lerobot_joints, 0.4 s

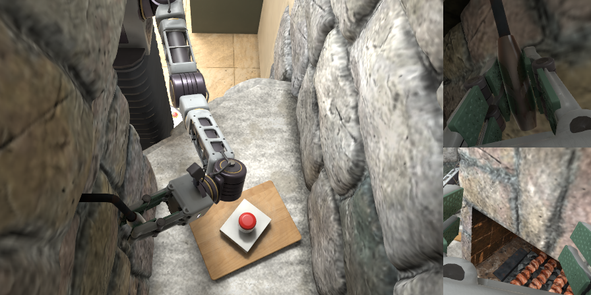R joints 49 67 36 136 -74 84 34, 304 -281 705, 82 57 -11, 56 -82 -8, 112. L joints 79 12 11 39 -83 65 -68, 859 277 651, 52 -75 42, -83 -56 3, 25. Torso joints 514. Camera 993 412 1245, -43 3 -90, 1 100 3
{"right_j1.pos": 48.9, "right_j2.pos": 67.4, "right_j3.pos": 35.9, "right_j4.pos": 136.2, "right_j5.pos": -74.2, "right_j6.pos": 84.1, "right_j7.pos": 33.8, "right_grip.pos": 100, "left_j1.pos": 79.1, "left_j2.pos": 12.2, "left_j3.pos": 11.4, "left_j4.pos": 39.3, "left_j5.pos": -83.4, "left_j6.pos": 65.5, "left_j7.pos": -67.7, "left_grip.pos": 23, "t1.pos": 514.1}

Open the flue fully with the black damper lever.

{"right_j1.pos": 49.1, "right_j2.pos": 67.6, "right_j3.pos": 35.9, "right_j4.pos": 136.1, "right_j5.pos": -74.0, "right_j6.pos": 84.1, "right_j7.pos": 34.0, "right_grip.pos": 100, "left_j1.pos": 70.6, "left_j2.pos": 16.6, "left_j3.pos": 5.3, "left_j4.pos": 61.4, "left_j5.pos": -92.0, "left_j6.pos": 62.9, "left_j7.pos": -35.6, "left_grip.pos": 0, "t1.pos": 513.3}
